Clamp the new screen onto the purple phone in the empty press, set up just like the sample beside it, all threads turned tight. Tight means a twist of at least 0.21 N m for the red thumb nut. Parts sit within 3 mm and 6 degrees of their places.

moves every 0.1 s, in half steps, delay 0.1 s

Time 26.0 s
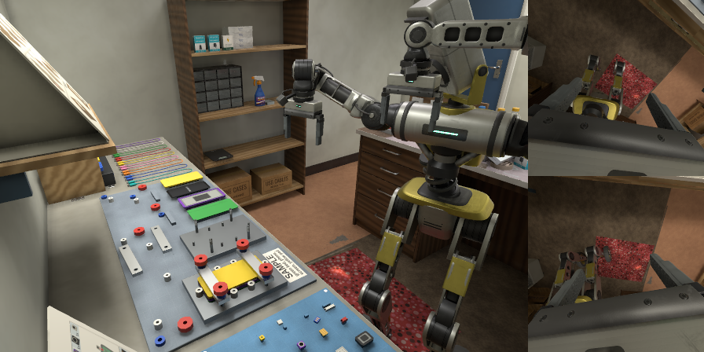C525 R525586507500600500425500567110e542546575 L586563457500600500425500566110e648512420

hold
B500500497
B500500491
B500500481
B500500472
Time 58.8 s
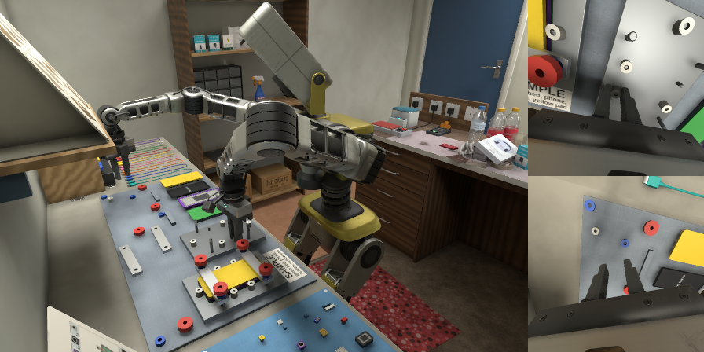C525 R370617515500600500556500583027e432560552 L473636444500600500441500581027e498541389

hold
L500486498
L500458492500502500500
R500500500 L501430476500506500500
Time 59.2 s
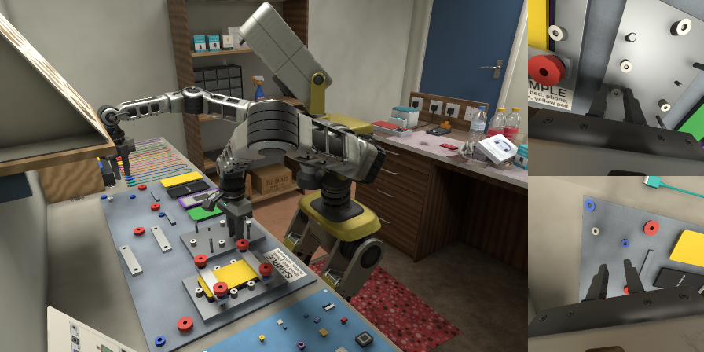C525 R370617515500600500556500583027e432560552 L473634443500600500441500581027e498540389

L504412452500514500500e570466455
L507420424500522500500e585478440
L508450398500528500500e589506428
L509480380500532500500e589528428
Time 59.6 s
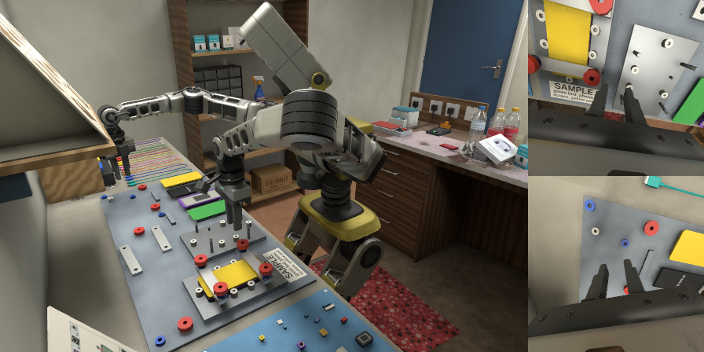C525 R370617515500600500556500583027e432560552 L474617430500600500452500588027e513535379

L511496374498534500500e589538436
L511504376498534500500e582542447
L509508382498532500500e574542459
L508510398498528500500e557536472
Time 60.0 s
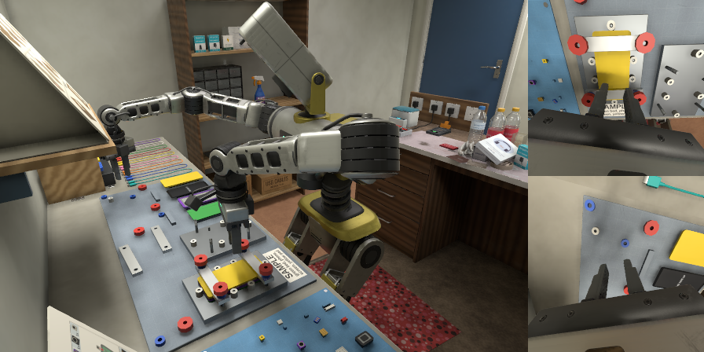C525 R370617515500600500556500583027e432560552 L476616403500600501475499597027e533542365

L505510422498522500500e541530482
L502506452498514500500e523526487
L501502480e506512494
L500500496
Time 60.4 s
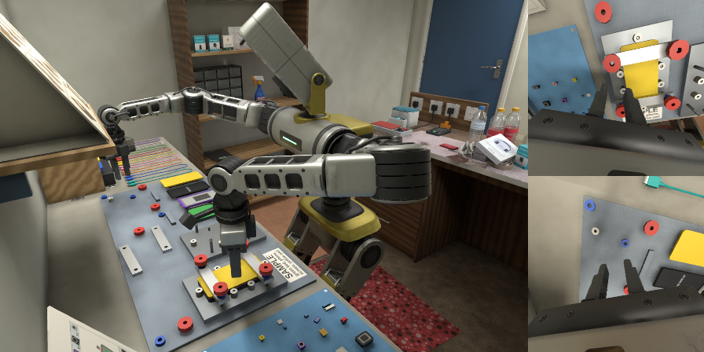C525 R370617515500600500556500583027e432560552 L478617389500600501489499599027e543550360

hold
hold
B497500497
B488500489
B476500478
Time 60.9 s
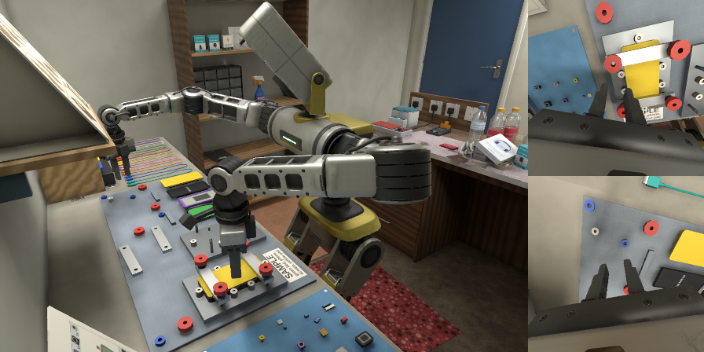C525 R371617516500600500556500583027e433560552 L478617389500600500489500599027e543550360

R504498504 L502498502 B463501468
R502498504 B453502459
R502498504 B445503451
L500500502 B440503447
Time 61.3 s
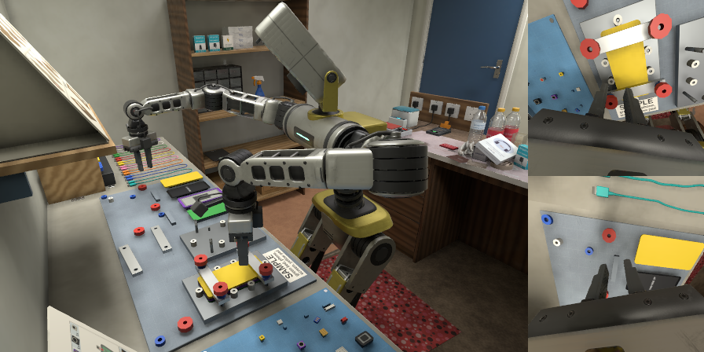C525 R388617537500600500563500577027e453560568 L483617401500600500499500600027e545550366

B438503445
B439503445
B442503448
B448502453
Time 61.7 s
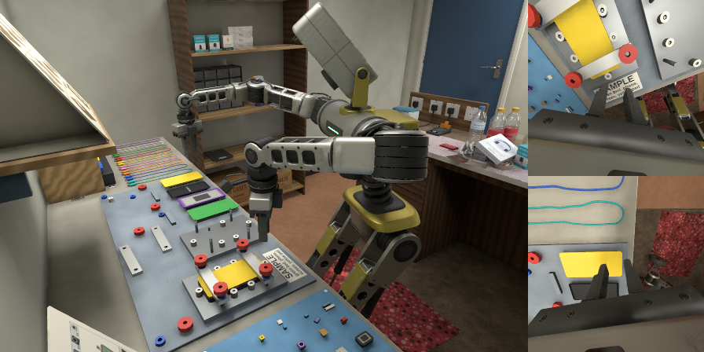C525 R424617572500600500575500566027e494560591 L495617422500600500515500599027e549550376

B457502460
B467501470
R497502497 B479501481
L499500498 B492500491
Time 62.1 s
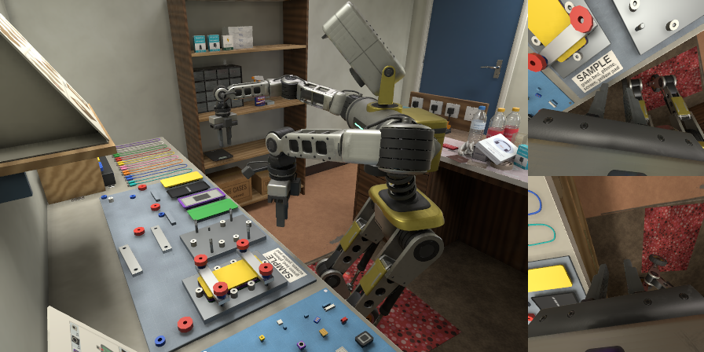C525 R452617592500600500582500557027e526560604 L505617434500600500527500596027e554550383

R495502498 L499502496 B505500492
R495502498 B518500482
R498502501 L496502501 B530499467
B541498453
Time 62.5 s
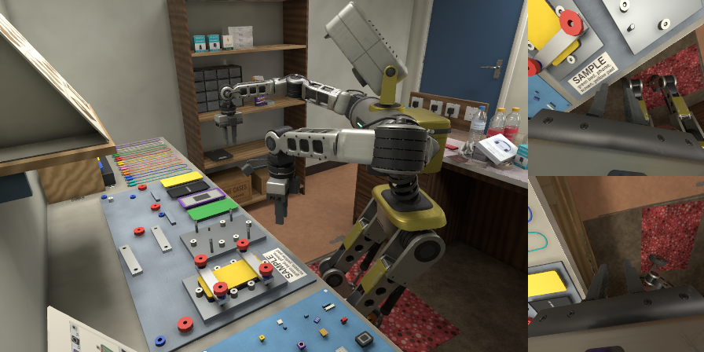C525 R457616598500600500585500553027e528560606 L502617438500600500531500595027e549550385

R500504504 L497500503 B551497442
B557497435
B560496431
R501500502 B561496431
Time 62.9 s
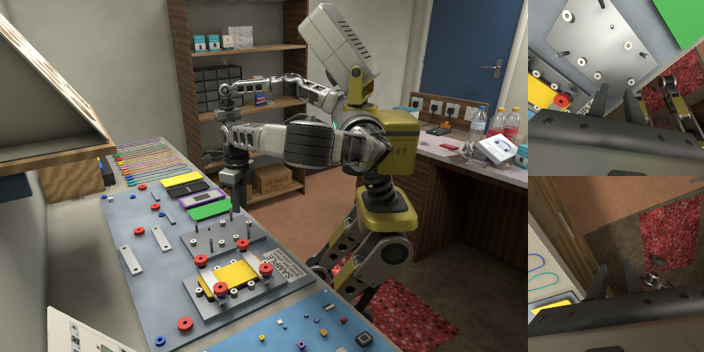C525 R454617622500600500593500537027e526560617 L471617457500600500547500588027e508550396

B559496433
B553497439
B545497447
R501498499 B536498459
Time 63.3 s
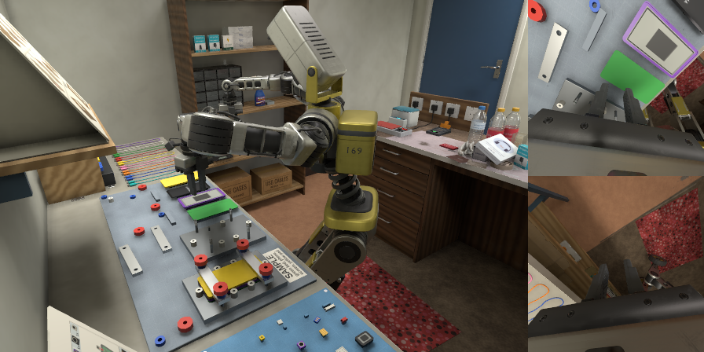C525 R456617651500600500598500518027e525560631 L438617485500600500564500577027e463550418

B524499472
R500498497 B511500487
R500496494 L504498495 B503500500
B500500511
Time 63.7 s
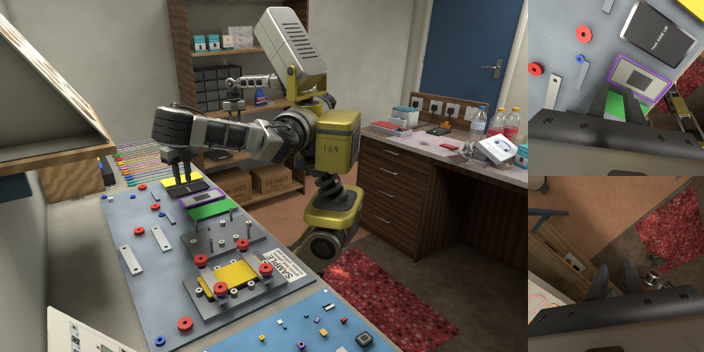C525 R458617663500600500600500508027e526560638 L426617501500600500571500571027e444550431

B502500521
B504500530
R497500500 L499500499 B506501539
B507501547
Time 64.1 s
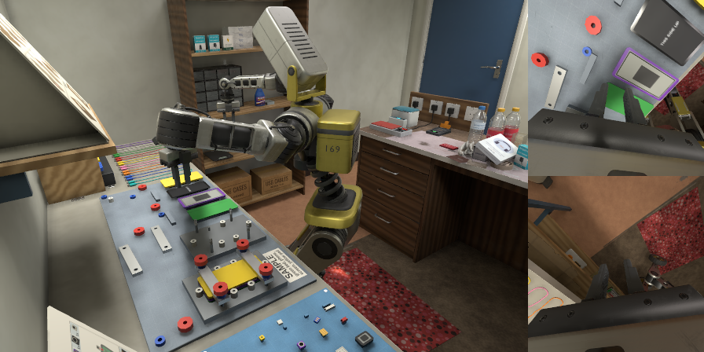C525 R449617658500600500599500514027e518560637 L427617494500600500567500575027e449550426

R497500497 B507500555
B508500561
L502500499 B509500567
B509501572
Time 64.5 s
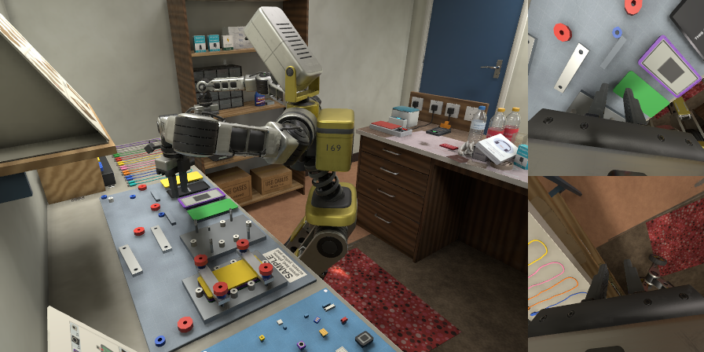C525 R423617642500600500595500530027e494560632 L429617476500600500553500585027e461550413

R499500498 B510501575
B510501577
B510501579
B510501579
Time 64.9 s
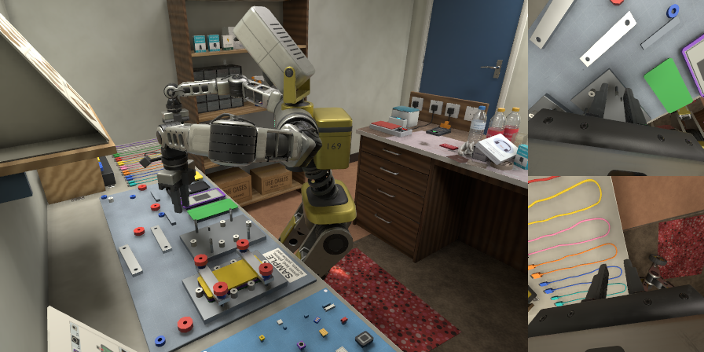C525 R392617613500600500586500551027e464560620 L436617453500600500533500595027e482550399

B510500578
B510500576
L500500500 B509501573
B509501568
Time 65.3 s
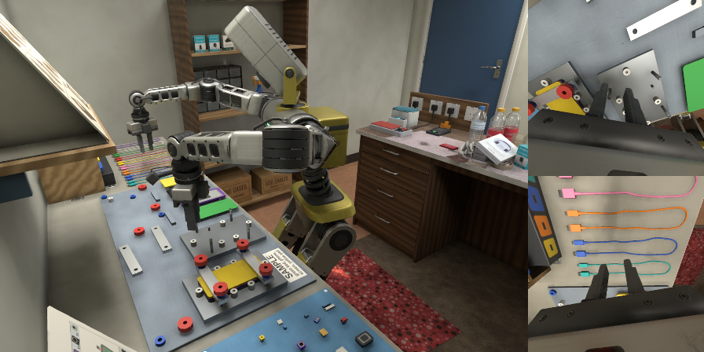C525 R368617576500600500571500570027e436560600 L449617432500600500509500600027e507550390

B508501562
B507500555
R500500502 B506500548
B505500540
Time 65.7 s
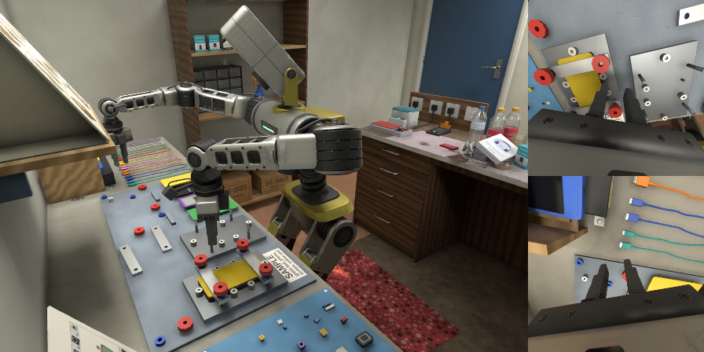C525 R356617543500600500556500583027e418560579 L463617417500600500489500599027e528550387

R500500502 L498500502 B504500531
B503500522
R500500504 B502500512
hold
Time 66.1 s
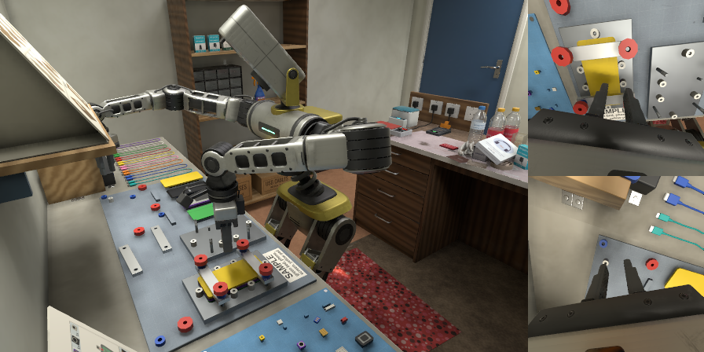C525 R352617525500600500547500588027e410560568 L472617410500600500479500598027e539550388

R500500502
hold
hold
hold
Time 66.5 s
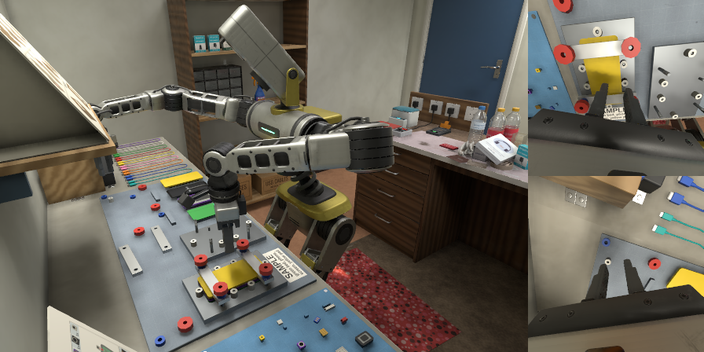C525 R352617525500600500547500588027e410560567 L472617410500600500479500598027e540550388

E506503
E526513
E554526
E575536
E576537
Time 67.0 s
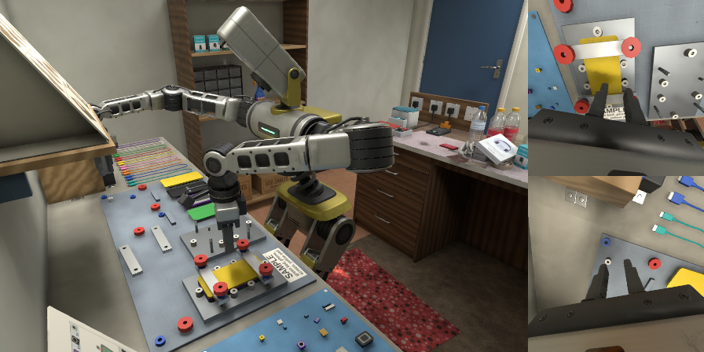C525 R352617525500600500547500588027e410560567 L472617410500600500479500598027e540550388

E555527
hold
hold
hold
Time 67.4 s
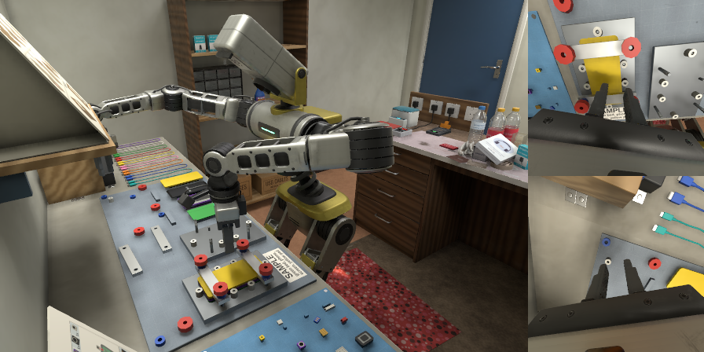C525 R352617525500600500547500588027e410560567 L472617410500600500479500598027e540550388

hold
hold
hold
R502520489500482500505 L516500488500492500500
R506540478500464500500 L532500477500484500500
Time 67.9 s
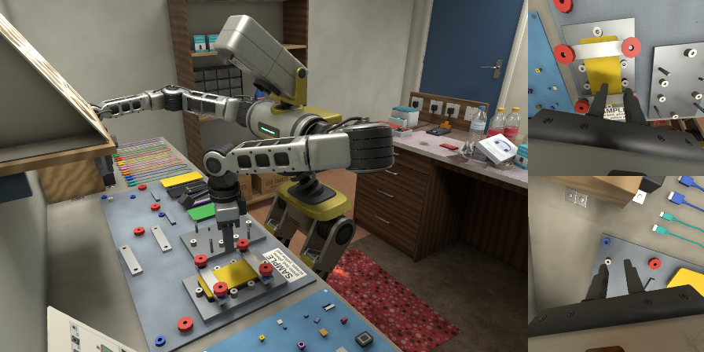C525 R352617524500600500545500589027e410560567 L472617410500600500478500598027e540550388

R509556468500450500500 L544500468500478500500e557532493
R509564464500442500500 L549500463500474500500e560540495
R506558469500450500500 L545500466500476500500
R506542478499466502500 L533500475500484500500
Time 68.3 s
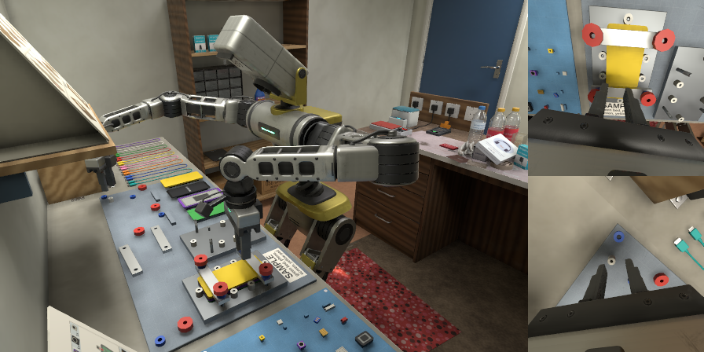C525 R354630517500600500508500600032e408565564 L482617403500600500462500592027e551556387

R503522490499482502500 L519500488498492499500
R499508497
hold
R500500500
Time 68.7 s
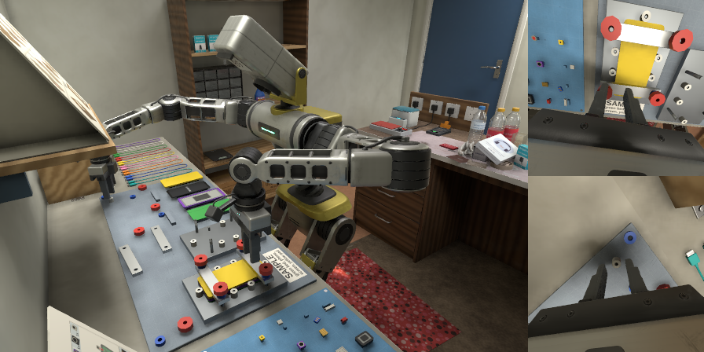C525 R354634515500600500496500600032e408568562 L486617400500600499456500590027e557559387

R502502501
R502514501
R502526501
R499526502
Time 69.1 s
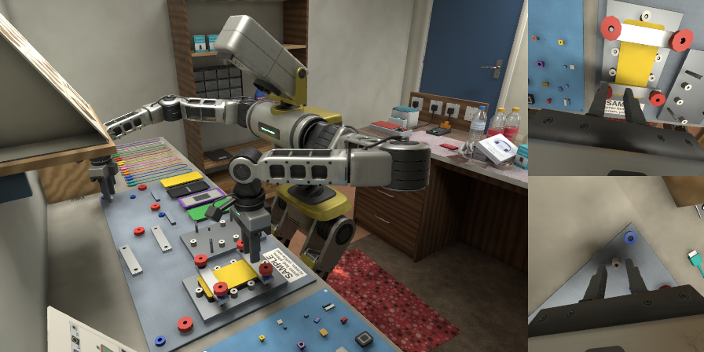C525 R354636515500600500496500600032e408568562 L486617400500600499457501590027e556559387

R500516500
R500508500
R500504500498500499480
R500502500
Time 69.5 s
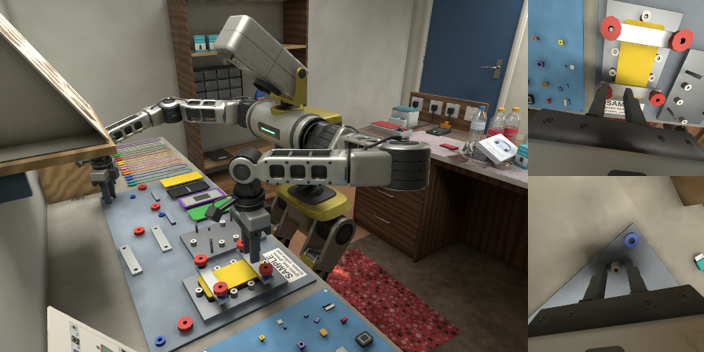C525 R354640516500600500496500600032e408570562 L486617400500600499457501590027e556559387

hold
hold
R503496499
R506476497501500498495
R518458489
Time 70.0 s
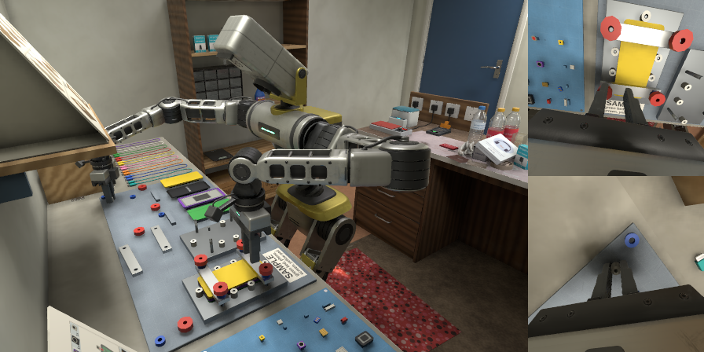C525 R354639515500600499496501600015e408570562 L486617400500600499457501590027e556559387

R549458471
R580466454
R595472444e506468510
R598476441500500500500e503474499
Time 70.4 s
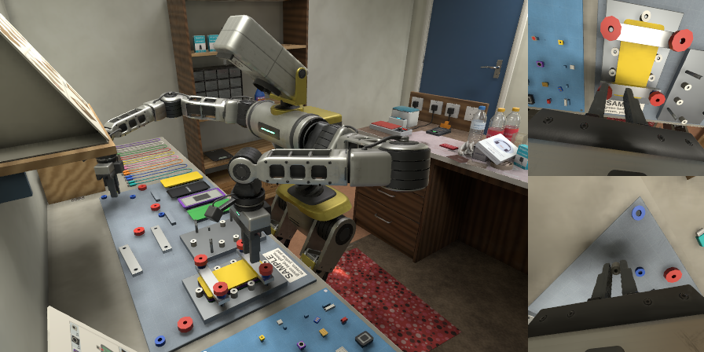C525 R365631509500600500496500600015e408565566 L486617400500600499457501590027e556559387

R599478439e502478492
R599482439
R599484439
R599482439
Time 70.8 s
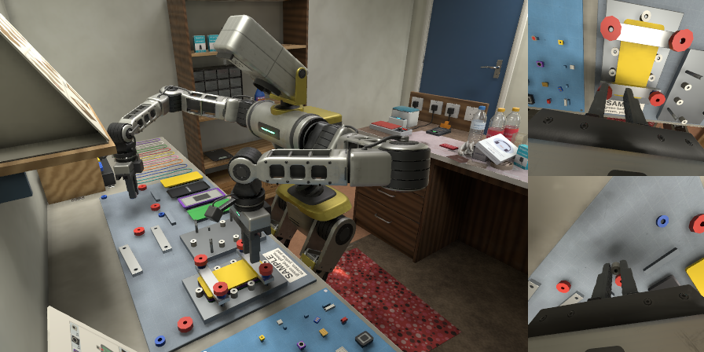C525 R387626496500600500496500600015e409560564 L486617400500600499457501590027e556559387

R601482440
R601484440e501478445
R599484439e504476440
R599484439e509478429
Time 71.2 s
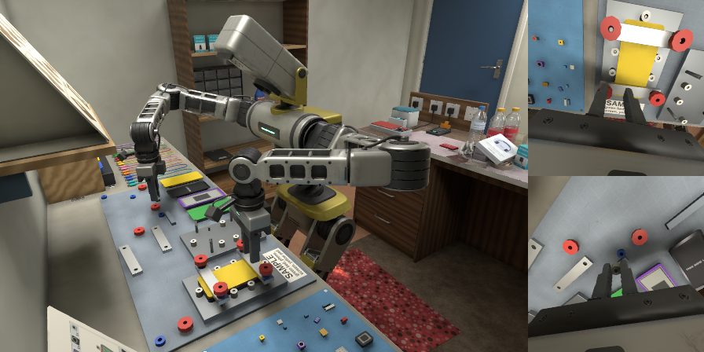C525 R409622483500600500496500600015e409556554 L485617400500600499457501590027e556559387

R599484439
R599484439
R601490440
R597502443
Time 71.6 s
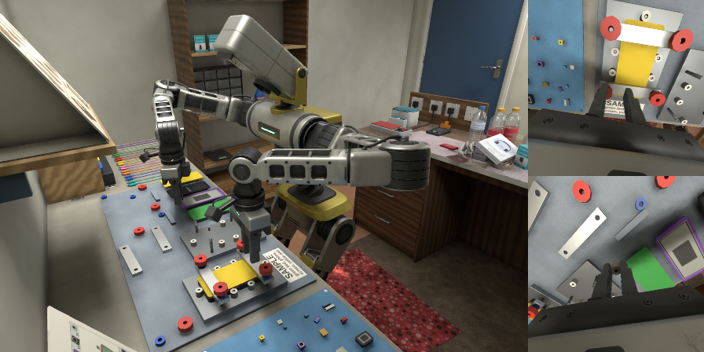C525 R431619470500600500496500600015e412551538 L486617400500600499457501590027e556559387

R582530450
R561556461e522518434
R536560477
R517548491
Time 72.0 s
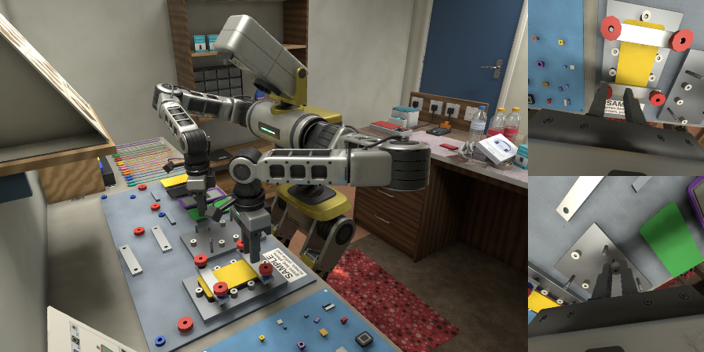C525 R449625459500600500496500600015e417552521 L486617400500600499457501590027e556559387

R505528499
hold
hold
hold
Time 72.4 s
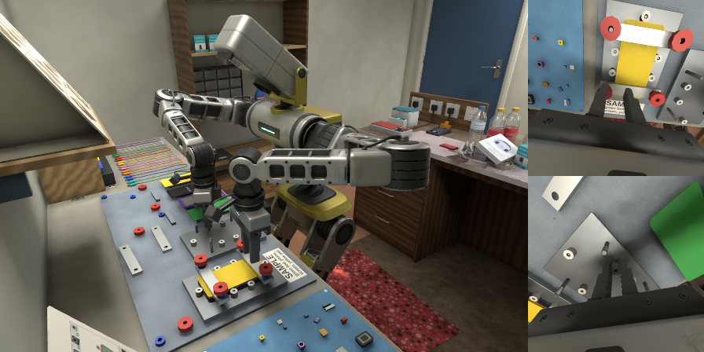C525 R452632458500600500496501600015e418556518 L486617400500600499457501590027e556559387

R497502501
R495506501
R497514501
R500520500
R500518500
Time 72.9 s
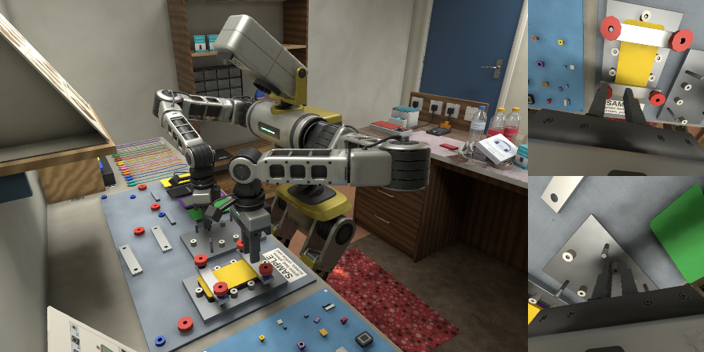C525 R451633458500600499496501600015e417556518 L486617400500600499457501590027e556559387

R500510500
hold
hold
hold
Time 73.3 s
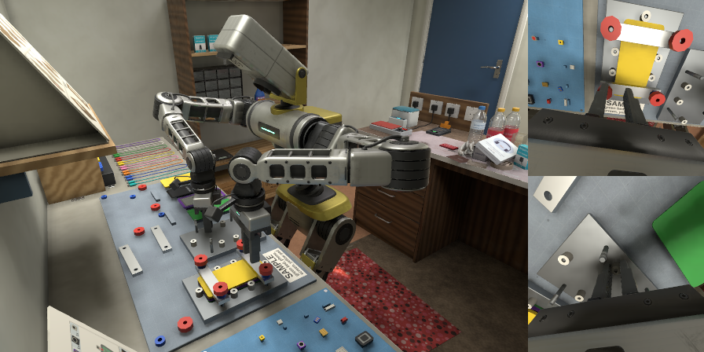C525 R451636458500600500496500600015e417558517 L486617400500600499457501590027e556559387

R500500500502500501512
hold
R498500499500500500500
hold
R499488502
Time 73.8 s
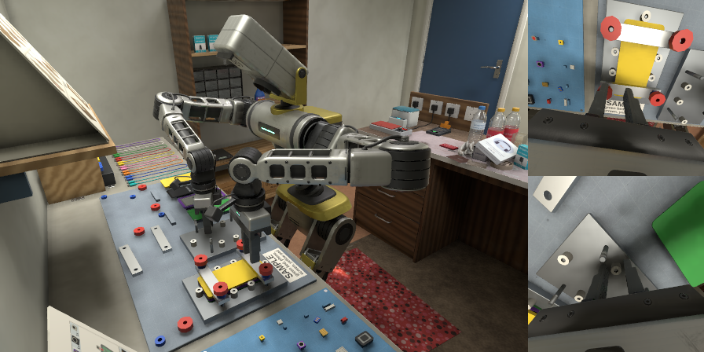C525 R451636458500600500496500600027e418558517 L486617400500600499457500590027e556559387

R501468505500498500500
R499456525500488500500
R498452556500474500500
R497464581500466500540
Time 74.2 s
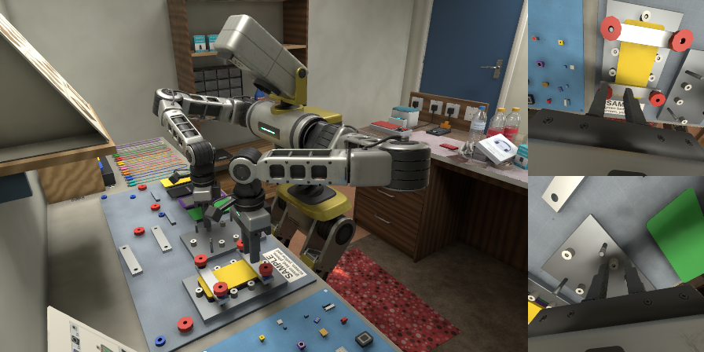C525 R451630460500600500492500600027e417555520 L486617400500600499457500590027e556559387

R497486597500460500540
R496510595501458498540e480500579
R496530583503462499500
R498538564502472501500
